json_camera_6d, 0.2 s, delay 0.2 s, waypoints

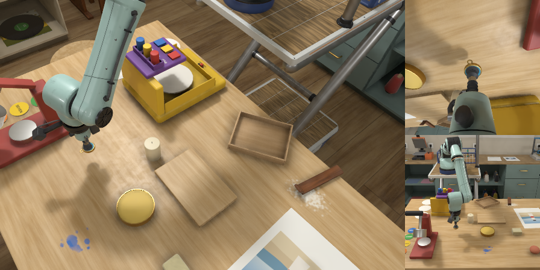R -308 33 879, -5 60 80, -63 -64 44, 0. Camera 797, 5 -60 -80
{"arm": {"position": [-0.308, 0.033, 0.879], "rotation": [-0.776, 0.481, -0.408, -0.628, -0.642, 0.439], "gripper": 0.000}}

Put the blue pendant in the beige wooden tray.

{"arm": {"position": [-0.308, 0.034, 0.879], "rotation": [-0.776, 0.481, -0.408, -0.629, -0.642, 0.439], "gripper": 0.000}}
